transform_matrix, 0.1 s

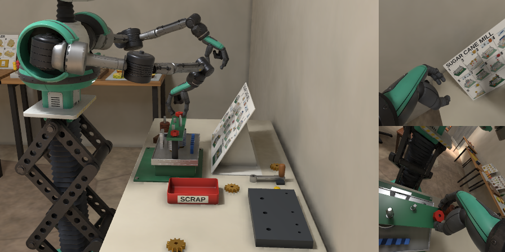R 409 123 185, -1 0 -100, -95 32 1, 38, tips 15 20 125, 24 73 126, 6 73 125, -10 40 66, -21 39 59. L 561 350 336, 0 0 -100, -100 1 0, 38, tips 16 -20 124, 24 -73 126, 6 -73 125, -10 -40 66, -22 -40 59. Base. Camera 538 -1520 692, -5 94 -33, 100 5 0
right matrix: -0.323 -0.946 -0.006 0.409 -0.946 0.323 -0.001 0.123 0.003 0.006 -1.000 0.185; gripper: 0.038; thumb: 0.015 0.020 0.125; index: 0.024 0.073 0.126; middle: 0.006 0.073 0.125; ring: -0.010 0.040 0.066; little: -0.021 0.039 0.059
left matrix: -0.014 -1.000 -0.003 0.561 -1.000 0.014 -0.003 0.350 0.003 0.003 -1.000 0.336; gripper: 0.038; thumb: 0.016 -0.020 0.124; index: 0.024 -0.073 0.126; middle: 0.006 -0.073 0.125; ring: -0.010 -0.040 0.066; little: -0.022 -0.040 0.059
base: 0.000 0.000 0.000

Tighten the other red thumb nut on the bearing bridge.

right matrix: -0.323 -0.946 -0.007 0.409 -0.946 0.323 0.000 0.123 0.002 0.006 -1.000 0.185; gripper: 0.028; thumb: 0.015 0.025 0.124; index: 0.024 0.068 0.126; middle: 0.006 0.069 0.126
left matrix: -0.014 -1.000 -0.003 0.561 -1.000 0.014 -0.002 0.350 0.002 0.003 -1.000 0.336; thumb: 0.015 -0.020 0.124; little: -0.021 -0.040 0.059
